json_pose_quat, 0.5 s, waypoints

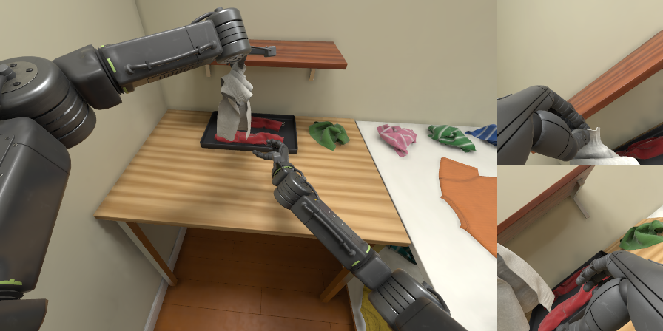R 647 13 1026, 60 77 -21, 79 -62 0, 52, tips 13 7 105, 17 72 105, 3 72 105, -11 72 102, -23 74 92. L 722 86 1242, 48 0 -88, -87 -14 -48, 0, tips 14 -40 101, 16 -48 105, 3 -47 104, -10 -43 102, -23 -45 92. Base. Head 6 45. Camera 136 8 1452, 71 7 -70, 10 -100 0
{"right": {"position": [0.647, 0.013, 1.026], "rotation": [0.277, -0.698, -0.339, -0.566], "gripper": 0.052, "thumb": [0.013, 0.007, 0.105], "index": [0.017, 0.072, 0.105], "middle": [0.003, 0.072, 0.105], "ring": [-0.011, 0.072, 0.102], "little": [-0.023, 0.074, 0.092]}, "left": {"position": [0.722, 0.086, 1.242], "rotation": [0.162, -0.732, 0.634, -0.190], "gripper": 0.000, "thumb": [0.014, -0.040, 0.101], "index": [0.016, -0.048, 0.105], "middle": [0.003, -0.047, 0.104], "ring": [-0.010, -0.043, 0.102], "little": [-0.023, -0.045, 0.092]}, "base": [0.000, 0.000, 0.000], "head": [0.098, 0.779]}

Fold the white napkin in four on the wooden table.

{"right": {"position": [0.661, 0.029, 1.024], "rotation": [0.267, -0.702, -0.326, -0.574]}, "left": {"thumb": [0.016, -0.058, 0.091], "index": [0.017, -0.032, 0.098], "middle": [0.004, -0.042, 0.102]}, "head": [0.097, 0.781]}
